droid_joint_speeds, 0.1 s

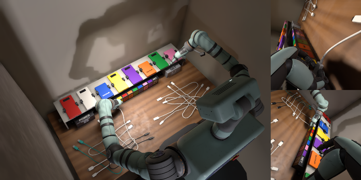R joints 41 54 -16 93 120 -102 -16, 497 -268 1047, 8 -2 -100, 25 97 0, 61, tips 13 -11 103, 13 89 104, 5 37 62. L joints 38 24 -25 65 88 -73 -62, 550 141 828, 30 -1 -95, -3 100 -2, 4, tips 22 -29 90, 15 -53 93, 5 -38 53. Torso joints 318. Base. Camera -61 446 2074, 44 -32 -84, -56 -83 2

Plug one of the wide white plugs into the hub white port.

[-0.01, 0.01, 0.01, 0.03, 0.00, 0.00, 0.01, 0.25, 0.000, 0.000, 0.000, 0.000, 0.000, 0.000, 0.000, 0.000, 0.000, -0.20, 0.12, -0.07, 0.44, -0.13, -0.02, 0.22, 0.93, 0.000, 0.010, 0.002, -0.002, -0.014, 0.005, 0.000, 0.000, 0.000, 0.000, 0.004, 0.001, 0.00]
